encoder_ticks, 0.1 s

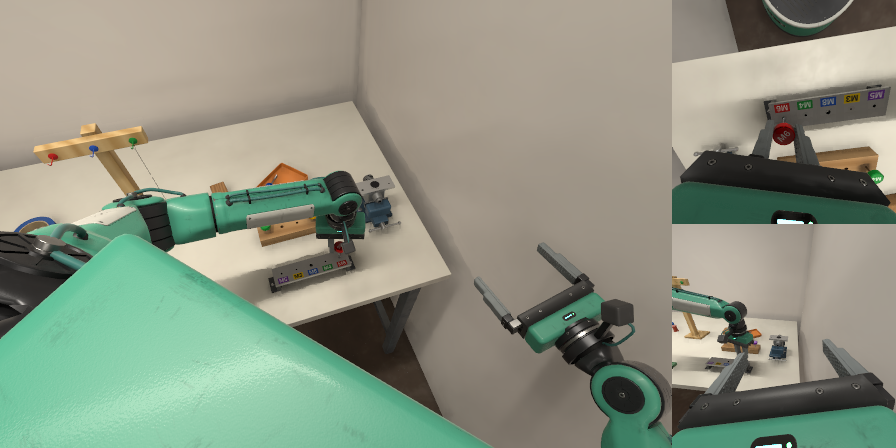R joints -4 21 -17 124 62 -39 128, 505 -70 341, 60 78 -16, 79 -57 23, 110. L joints 32 40 -56 90 49 -82 70, 535 270 89, -1 0 -100, -49 87 1, 29. Torso joints 872. Camera 118 38 853, 50 29 -81, 50 -86 0
1998,2286,1854,3454,2749,1604,3504,110,2408,2500,1413,3077,2600,1119,2844,29,872

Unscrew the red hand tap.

1997,2286,1854,3453,2749,1605,3503,110,2372,2480,1475,3080,2566,1090,3120,0,873
